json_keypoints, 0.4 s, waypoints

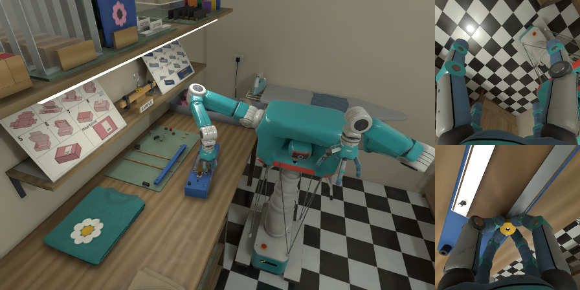R 282 -423 908, -1 0 -100, 8 100 0, 15, tips 0 -14 123, 15 0 123, 0 15 123, -14 0 122. L 399 131 1164, 1 0 -100, 0 -100 0, 126, tips 0 73 123, 73 0 123, 0 -73 123, -73 0 123. Base. Camera 1228 -87 1773, -78 -24 -58, -32 95 4
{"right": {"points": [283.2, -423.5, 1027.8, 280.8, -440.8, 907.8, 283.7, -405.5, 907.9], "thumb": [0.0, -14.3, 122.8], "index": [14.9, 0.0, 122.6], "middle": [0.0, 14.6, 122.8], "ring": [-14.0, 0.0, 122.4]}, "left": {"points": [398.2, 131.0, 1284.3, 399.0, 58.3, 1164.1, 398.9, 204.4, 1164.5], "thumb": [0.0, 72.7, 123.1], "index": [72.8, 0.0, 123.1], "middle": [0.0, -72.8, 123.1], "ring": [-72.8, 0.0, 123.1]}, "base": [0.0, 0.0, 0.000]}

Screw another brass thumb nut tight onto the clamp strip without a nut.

{"right": {"points": [282.7, -423.6, 1028.5, 279.5, -442.6, 908.5, 283.8, -403.8, 908.6], "thumb": [0.0, -16.6, 122.8], "index": [17.2, 0.0, 122.6], "middle": [0.0, 17.1, 123.0], "ring": [-16.7, 0.0, 122.7]}, "left": {"points": [397.6, 131.0, 1284.4, 398.6, 58.3, 1164.2, 398.5, 204.4, 1164.7]}, "base": [0.0, 0.0, 0.001]}
